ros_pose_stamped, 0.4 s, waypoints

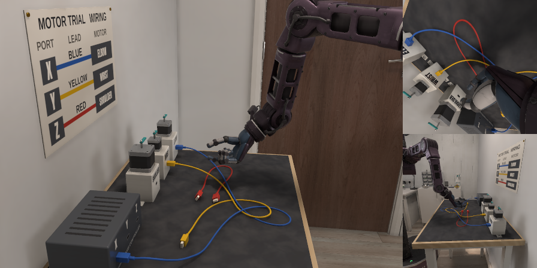R 244 -645 107, 89 -45 -6, -5 3 -100, 12, tips 13 22 104, 13 57 105, 6 36 63, -8 34 55, -18 33 50. Base. Camera 775 136 497, -51 -79 -34, -84 54 1
pose: {position: {x: 0.2440, y: -0.6455, z: 0.1069}, orientation: {x: -0.378, y: 0.620, z: -0.585, w: 0.360}}
gripper: {position: 0.0120}
thumb: {thumb_x: 0.0128, thumb_y: 0.0220, thumb_z: 0.1040}
index: {index_x: 0.0126, index_y: 0.0571, index_z: 0.1055}
middle: {middle_x: 0.0056, middle_y: 0.0361, middle_z: 0.0625}
ring: {ring_x: -0.0082, ring_y: 0.0337, ring_z: 0.0554}
little: {little_x: -0.0181, little_y: 0.0328, little_z: 0.0497}
base: {forward: 0.0000, left: 0.0000, turn_left: 0.000}

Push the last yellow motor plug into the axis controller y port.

pose: {position: {x: 0.2804, y: -0.6100, z: 0.1043}, orientation: {x: -0.565, y: 0.450, z: -0.596, w: 0.352}}
gripper: {position: 0.0121}
thumb: {thumb_x: 0.0128, thumb_y: 0.0219, thumb_z: 0.1040}
index: {index_x: 0.0120, index_y: 0.0575, index_z: 0.1046}
middle: {middle_x: 0.0056, middle_y: 0.0362, middle_z: 0.0622}
ring: {ring_x: -0.0083, ring_y: 0.0339, ring_z: 0.0555}
little: {little_x: -0.0179, little_y: 0.0329, little_z: 0.0496}
